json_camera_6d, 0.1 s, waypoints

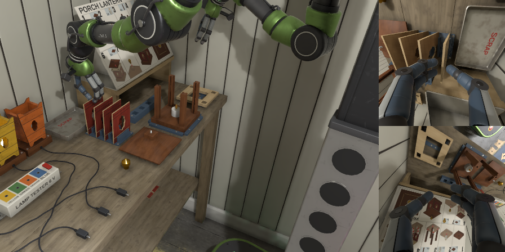R 39 -338 1218, -40 78 48, 8 55 -83, 33, tips 0 -25 145, 12 25 147, -12 24 146. L -329 -100 1092, 18 80 57, -88 -13 46, 16, tips 0 17 145, 12 -16 146, -12 -15 147. Base. Camera 668, 6 -83 -55
{"right": {"position": [0.039, -0.338, 1.218], "rotation": [0.912, 0.298, 0.281, 0.077, 0.548, -0.833], "gripper": 0.033, "thumb": [0.000, -0.025, 0.145], "index": [0.012, 0.025, 0.147], "middle": [-0.012, 0.024, 0.146]}, "left": {"position": [-0.329, -0.100, 1.092], "rotation": [-0.440, 0.582, -0.684, -0.881, -0.131, 0.456], "gripper": 0.016, "thumb": [0.000, 0.017, 0.145], "index": [0.012, -0.016, 0.146], "middle": [-0.012, -0.015, 0.147]}, "base": [0.000, 0.000, 0.000]}

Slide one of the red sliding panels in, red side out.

{"right": {"position": [0.039, -0.338, 1.219], "rotation": [0.915, 0.288, 0.282, 0.084, 0.548, -0.832], "gripper": 0.033, "thumb": [0.000, -0.026, 0.145], "index": [0.012, 0.026, 0.146], "middle": [-0.012, 0.025, 0.146]}, "left": {"position": [-0.330, -0.093, 1.097], "rotation": [-0.441, 0.581, -0.684, -0.882, -0.139, 0.450], "gripper": 0.015, "thumb": [0.000, 0.017, 0.145], "index": [0.012, -0.017, 0.146], "middle": [-0.012, -0.016, 0.147]}, "base": [0.000, 0.000, 0.000]}
